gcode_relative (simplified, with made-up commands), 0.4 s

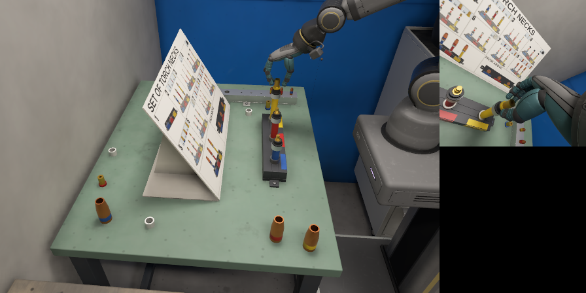R 419 -90 172, 0 0 -100, 94 -33 -1, 21, tips 13 22 105, 20 56 105, 5 56 106. Base. Camera 515 743 627, 6 -76 -64, -100 -8 0

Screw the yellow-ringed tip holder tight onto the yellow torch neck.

G91 G1 X-0.3 Y-0.4 Z-0.3 A0.0 B0.3 C35.0 S21.4
